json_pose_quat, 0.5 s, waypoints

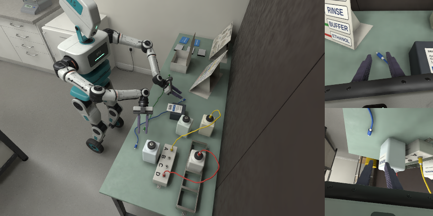R 640 -267 147, 37 -74 -57, 90 44 1, 36. L 707 246 65, 68 35 -64, 45 -89 -1, 46. Base. Camera 1019 -870 1217, -25 60 -76, 90 44 5
{"right": {"position": [0.640, -0.267, 0.147], "rotation": [0.397, 0.471, 0.749, -0.244], "gripper": 0.036}, "left": {"position": [0.707, 0.246, 0.065], "rotation": [0.102, -0.881, -0.210, -0.411], "gripper": 0.046}, "base": [0.000, 0.000, 0.000]}

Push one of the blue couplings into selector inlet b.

{"right": {"position": [0.603, -0.284, 0.059], "rotation": [0.356, 0.564, 0.685, -0.293]}, "left": {"position": [0.711, 0.247, 0.060], "rotation": [0.098, -0.882, -0.212, -0.410]}}
